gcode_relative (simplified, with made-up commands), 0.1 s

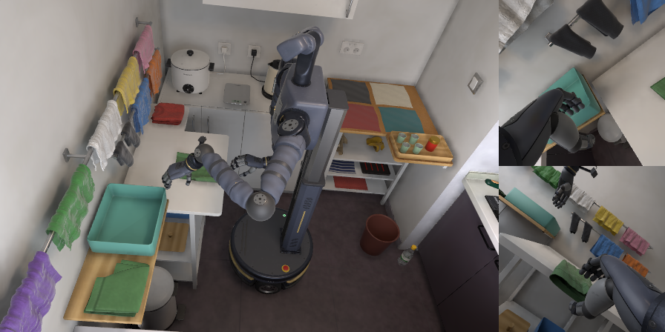R 266 14 24, 74 12 -66, 65 11 75, 56, tips 15 11 124, 21 82 125, 4 82 125, -12 82 122, -27 85 109. L 501 293 233, 0 0 -100, -100 -2 0, 56, tips 15 -12 125, 21 -82 126, 4 -82 125, -12 -83 122, -28 -85 109. Base. Camera 274 1236 1370, -4 -69 -73, -99 -5 9

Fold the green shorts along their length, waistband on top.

T1 G91 G1 X1.6 Y0.1 Z-0.1 A0.0 B0.0 C0.0 S56.3
T2 G91 G1 X0.0 Y0.0 Z0.0 A0.0 B0.0 C0.0 S56.0
